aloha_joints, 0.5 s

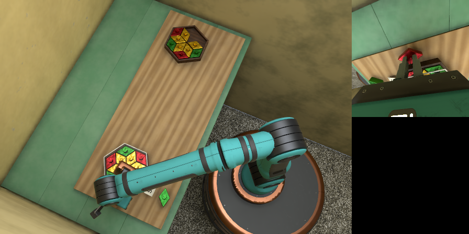R joints -42 6 101 0 73 132, 544 431 48, 0 0 -100, 100 0 0, 13. Camera 300 489 1403, 14 -31 -94, -89 -46 2
[-0.729, 0.103, 1.757, -0.001, 1.278, 2.304, 0.11]

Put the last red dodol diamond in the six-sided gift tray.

[-0.703, 0.063, 1.686, -0.001, 1.389, 2.216, 0.09]
